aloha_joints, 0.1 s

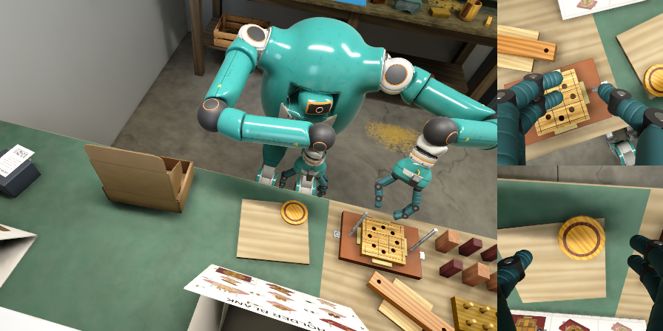R joints 98 30 -64 100 85 -99 -7, 417 27 132, 1 -1 -100, -11 99 -1, 102, tips 0 -60 146, 12 59 147, -12 59 147. L joints 59 81 -19 127 80 -84 128, 479 258 224, 48 -18 -86, -35 -94 0, 36, tips 0 27 145, 12 -26 146, -12 -26 146. Torso joints 444. Base. Camera 1000 -60 962, -60 -9 -80, -24 97 7
[1.030, 1.417, -0.335, 2.217, 1.398, -1.463, 2.226, 0.28, 0.000, 0.027, 0.145, 0.012, -0.026, 0.146, -0.012, -0.026, 0.146, 1.712, 0.529, -1.115, 1.748, 1.487, -1.733, -0.122, 0.81, 0.000, -0.060, 0.146, 0.012, 0.059, 0.147, -0.012, 0.059, 0.147, 0.444, 0.000, 0.000, 0.000]

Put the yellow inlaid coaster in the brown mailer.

[1.031, 1.417, -0.336, 2.217, 1.398, -1.463, 2.226, 0.28, 0.000, 0.027, 0.145, 0.012, -0.026, 0.146, -0.012, -0.025, 0.146, 1.701, 0.528, -1.122, 1.740, 1.474, -1.722, -0.135, 0.81, 0.000, -0.060, 0.146, 0.012, 0.059, 0.147, -0.012, 0.059, 0.147, 0.444, 0.000, 0.000, 0.000]
